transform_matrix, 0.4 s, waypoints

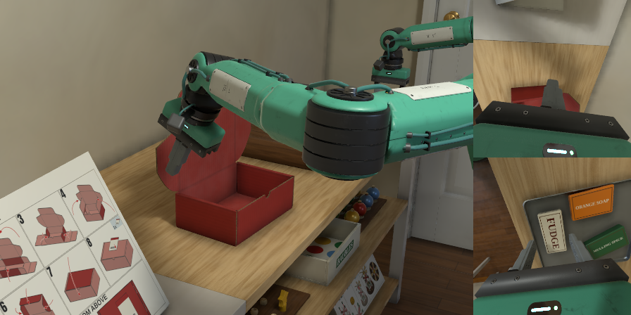R 485 -731 65, 0 0 -100, 100 -5 0, 64. L 626 379 202, 43 -6 -90, 89 -12 43, 0. Base. Camera 19 1403 664, 40 -85 -35, -90 -43 2
right matrix: 0.047 0.999 0.004 0.485 0.999 -0.047 0.002 -0.731 0.003 0.004 -1.000 0.065; gripper: 0.064
left matrix: 0.135 0.895 0.426 0.626 0.991 -0.123 -0.056 0.379 0.002 0.429 -0.903 0.202; gripper: 0.000
base: 0.000 0.000 0.000

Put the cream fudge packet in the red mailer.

right matrix: 0.040 0.999 0.005 0.489 0.999 -0.040 0.003 -0.731 0.003 0.005 -1.000 0.022
left matrix: 0.135 0.895 0.425 0.627 0.991 -0.123 -0.056 0.379 0.002 0.429 -0.903 0.203
